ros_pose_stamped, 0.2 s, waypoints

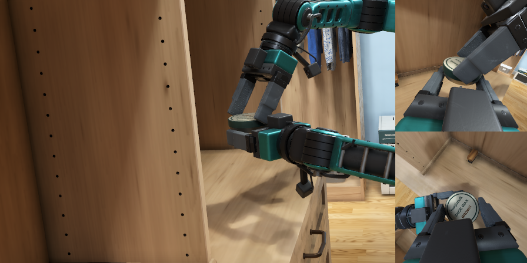R 546 202 185, 40 40 -82, 71 -71 0, 80. L 545 203 146, 71 -71 0, -71 -71 0, 74. Camera 290 1395 416, 28 -94 -21, -96 -27 -10
right_pose: {position: {x: 0.5459, y: 0.2023, z: 0.1853}, orientation: {x: -0.882, y: -0.366, z: -0.274, w: 0.113}}
right_gripper: {position: 0.0800}
left_pose: {position: {x: 0.5447, y: 0.2034, z: 0.1459}, orientation: {x: 0.654, y: -0.272, z: 0.652, w: 0.270}}
left_gripper: {position: 0.0740}

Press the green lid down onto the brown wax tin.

right_pose: {position: {x: 0.5459, y: 0.2023, z: 0.1788}, orientation: {x: -0.883, y: -0.366, z: -0.272, w: 0.113}}
right_gripper: {position: 0.0600}
left_pose: {position: {x: 0.5449, y: 0.2035, z: 0.1477}, orientation: {x: 0.653, y: -0.271, z: 0.654, w: 0.271}}
left_gripper: {position: 0.0600}
